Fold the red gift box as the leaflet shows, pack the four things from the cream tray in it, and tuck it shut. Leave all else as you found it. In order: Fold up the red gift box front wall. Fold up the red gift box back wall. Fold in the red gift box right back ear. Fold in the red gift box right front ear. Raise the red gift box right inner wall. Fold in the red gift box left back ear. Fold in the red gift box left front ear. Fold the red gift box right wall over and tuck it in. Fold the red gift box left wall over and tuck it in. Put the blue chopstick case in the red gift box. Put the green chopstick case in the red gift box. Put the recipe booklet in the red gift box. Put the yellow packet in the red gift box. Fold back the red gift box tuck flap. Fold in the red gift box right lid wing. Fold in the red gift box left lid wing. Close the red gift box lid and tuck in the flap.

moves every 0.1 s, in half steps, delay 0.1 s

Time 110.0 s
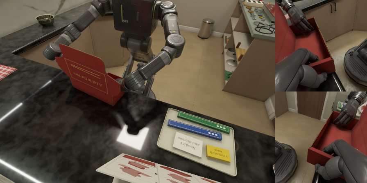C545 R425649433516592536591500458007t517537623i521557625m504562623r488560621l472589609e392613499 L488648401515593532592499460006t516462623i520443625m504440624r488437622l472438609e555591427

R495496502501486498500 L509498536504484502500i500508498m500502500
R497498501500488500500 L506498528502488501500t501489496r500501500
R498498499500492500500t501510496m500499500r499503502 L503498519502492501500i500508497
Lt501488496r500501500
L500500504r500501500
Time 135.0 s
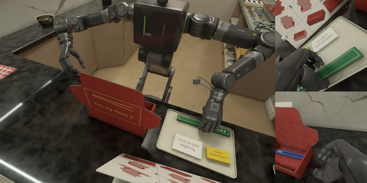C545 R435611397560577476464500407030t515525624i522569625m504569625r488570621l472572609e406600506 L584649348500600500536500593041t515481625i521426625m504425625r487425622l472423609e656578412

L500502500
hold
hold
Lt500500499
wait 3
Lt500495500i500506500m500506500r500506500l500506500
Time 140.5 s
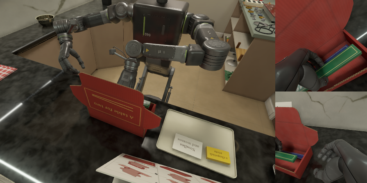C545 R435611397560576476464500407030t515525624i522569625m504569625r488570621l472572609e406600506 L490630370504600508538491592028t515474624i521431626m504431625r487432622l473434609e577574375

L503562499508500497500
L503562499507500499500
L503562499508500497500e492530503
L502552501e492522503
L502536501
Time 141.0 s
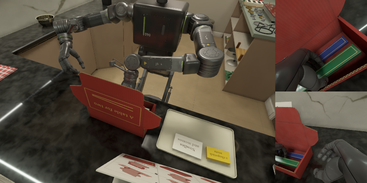C545 R435611397560576476464500407030t515525624i522569625m504569625r488570621l472572609e406600506 L490645370507599516538483591028t515474624i521432626m504432625r487433622l473434609e575582376

L502520501
L502506501
hold
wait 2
Lt500491498i500504499m500502499r500501500
Lt500497500i500501500m500501500
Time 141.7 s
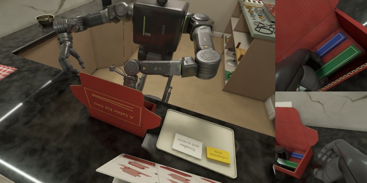C545 R435611397560576477464500407030t515525624i522569625m504569625r488570621l472572609e406600506 L490649370507599516538483591028t515474624i521432626m504432625r487433622l473434609e575583376

Lt500501500i500499500m500499500r500499500l500499500
Lt500501500m500499500r500499500l500498500
Lt500501500i500498500m500498500r500498500l500497500
Lt500502500i500496500m500497500r500497500l500497500
hold
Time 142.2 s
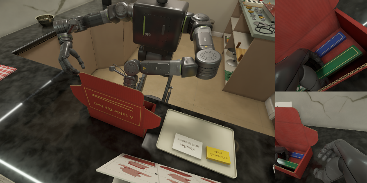C545 R435611397560576476464500407030t515525624i522569625m504569625r488570621l472572609e406600506 L490649370507599516538483591031t515477625i521431625m504430625r487431622l473432609e575583376

Lt500502499i500496500
Li500496500
Li500496501
Lt501502500
Li500496501
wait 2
L502454501t500509500i500489500m500495500r500492500l500490500
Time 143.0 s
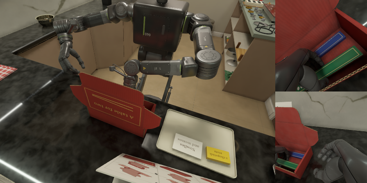C545 R435611397560576476464500407030t515525624i522569625m504569625r488570621l472572609e406600506 L490649370507599516538483591035t515478624i521429625m504428625r487429622l473431609e575583376

L503410499495500502500t500516500i500482499m500489500r501488500l500485500
L506386492484500506500t500523499i500484499m500484500r501483499l500481499e515438495
L516402487475500509500t500521499i500486499m500482500r501484500l500483497e523444497
L547430474476500510500t500514500i500490500m500485500r500485500l500487496e558460496
L582458465486500507500t500504501r500491500e590478498
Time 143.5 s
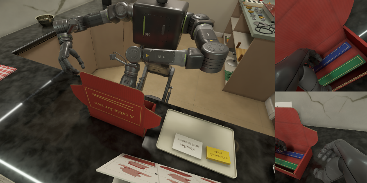C545 R434611397560576476464500407030t515525624i522569625m504569625r488570621l472572609e406600506 L492629368502600504538495592081t515503623i521406625m504409625r488408622l472407608e581572375

L606480459495500502500t500499501e610492502
L612488460e613496510
L611494462e610500517
L611492462e610498526
L610494463e605500533
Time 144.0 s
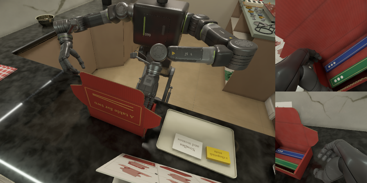C545 R435611397560576476464500407030t515525624i522569625m504569625r488570621l472572609e406600506 L517625357500600500538500592087t515504624i521402625m504403625r488402622l472402606e609571378

L611494462e602498540
L608496458
L603498450
L594506435500498500500
L582512422
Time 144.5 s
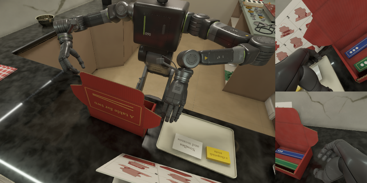C545 R435611397560576476464500407030t515525624i522569625m504569625r488570621l472572609e406599506 L546625343500600500538500592087t515504624i521402625m504403625r488402622l472402606e632572388

L569524416500498500500
L562538418500498500500
L552562426e502516501
L539576443
L522556468
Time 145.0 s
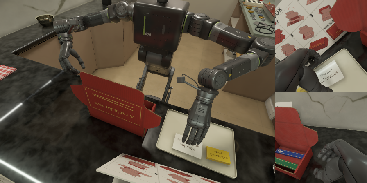C545 R435611397560577476464500407030t515525624i522569625m504569625r488570621l472572609e406600506 L560635326500600501537499593087t515504624i521402625m504403625r488402622l472402606e635576390

hold
hold
hold
hold
L501518503
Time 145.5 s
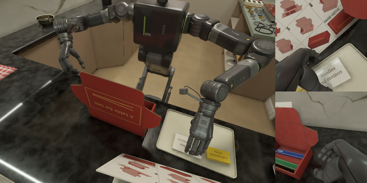C545 R435611397560577476464500407030t515525624i522569625m504569625r488570621l472572609e406600506 L561640323500600500537500593087t515504624i521402625m504403625r488402622l472402606e634577390

L501536503500498500500
L501546503
L499542502
L501534503
L501522503
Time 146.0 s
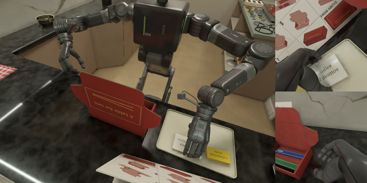C545 R435611397560577477464500407030t515525624i522569625m504569625r488570621l472572609e406600506 L561649323500600500536500593087t515504624i521402625m504403625r488402622l472402606e633581389

hold
L501506503
hold
hold
Lt500494500i500507501m500506501r500505500l500508504
Lt500489500r500510500
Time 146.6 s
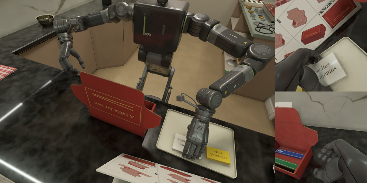C545 R435611397560576476464500407030t515525624i522569625m504569625r488570621l472572609e406600506 L561650323500600499536501593084t515503624i521404625m504403625r488403622l472404606e633581389

Lt500494500i500506500
Lt500495500i500504500m500505500r500504500
Lt500501500i500498500m500505500r500499500
Lm500505500
Lm500506501
hold
Lt500499500i500499500
hold
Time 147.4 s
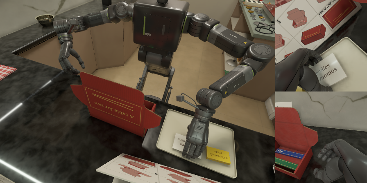C545 R435611397560576476464500407030t515525624i522569625m504569625r488570621l472572609e406600506 L561650323500600499536501593078t515500624i521405626m504408625r487408622l472410609e633581389

Lt500497500m500501500
Lt500493501i500503500m500502500
Lt500489501i500506501m500503500r500501500
Lt500488500m500505500
Lt500488500i500505500
Lm500506500r500502500
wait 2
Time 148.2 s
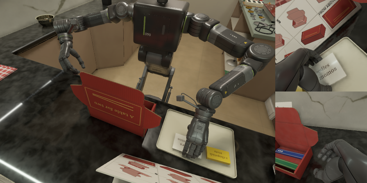C545 R435611397560576476464500407030t515525624i522569625m504569625r488570621l472572609e406600506 L561650323500600500536501593074t515497624i521408625m504408625r487409622l472410609e633581389

L502460505
L499416513e516464509
L490388530500502500500e521456513
L481400557500502500500e520464515
L460422570500502500500e507474505
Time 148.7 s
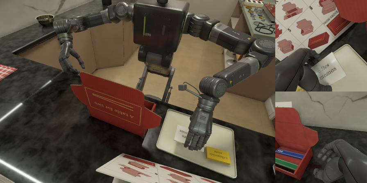C545 R435611397560577477464500407030t515525624i522569625m504569625r488570621l472572609e406599506 L559633329500600500537500593074t515497624i521408625m503408625r487409622l472410609e637575391

L438444572500502500500e485480489
L414470562e457488469
L398484553e433490457
L394496547e422496453
L392496546e411492454
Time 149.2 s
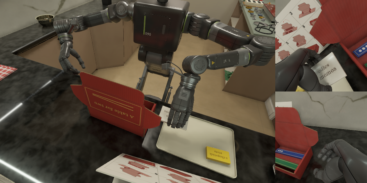C545 R435611397560577476464500407030t515525624i522569625m504569625r488570621l472572609e406599506 L538625344500600500538500593074t515497624i521408625m503408625r487409622l472410609e625571384

L392500546
L393494544
L394498547
L394498547e395498476
L395500545e392496483
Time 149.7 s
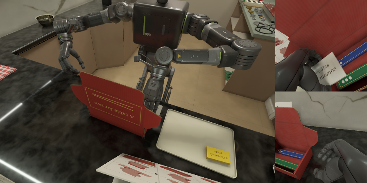C545 R435611397560577477464500407030t515525624i522569625m504569625r488570621l472572609e406600506 L511625356500600500538500593074t515497624i521408625m503408625r487409622l472410609e600571376

L395498545e389496491
L392498546499502502500e390500498
L395500545e389504506
L395508543e388508514
L404514538e399512519
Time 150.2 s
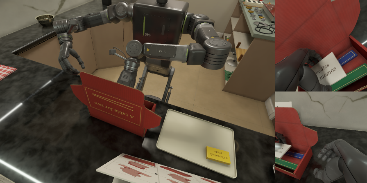C545 R434611397560577477464500407030t515525624i522569625m504569625r488570621l472572609e405600506 L484626367500600500539500592074t515497624i521408625m503408625r487409622l472410609e572571376

L437512526
hold
hold
hold
hold
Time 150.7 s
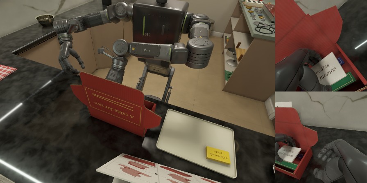C545 R435611397560577477464500407030t515525624i522569625m504569625r488570621l472572609e406600506 L476628370500600500539500592074t515497624i521408625m503408625r487409622l472410609e564572378

hold
L501528503
L501560503
L503580503
L504574502500498500500e490538504
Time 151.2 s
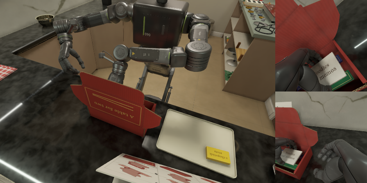C545 R434611397560576476464500407030t515525624i522569625m504569625r488570621l472572609e406600506 L475638370500600500539500592074t515497624i521408625m503408625r487409622l472410609e563579378

L504558502e491526505
L502536501
L501516503
hold
hold
